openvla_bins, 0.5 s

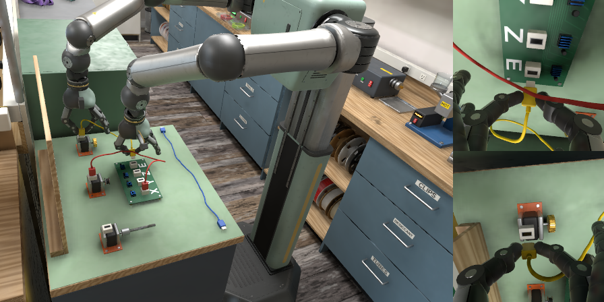R -469 -72 1155, -16 82 54, 88 -13 45, 12, tips 0 -16 144, 23 83 144, 0 14 146, -23 76 146. L -300 -2 1146, -22 63 74, -89 18 -42, 12, tips 0 17 144, 23 -77 145, 0 -13 145, -23 -77 146. Base. Camera 755, 15 -81 -56

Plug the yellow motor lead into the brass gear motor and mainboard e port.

129 129 125 128 128 128 0 128 128 128 128 128 128 128 128 128 128 128 128 128 128 128 128 128 128 0 128 128 128 128 128 128 128 128 128 128 128 128 128 128 128
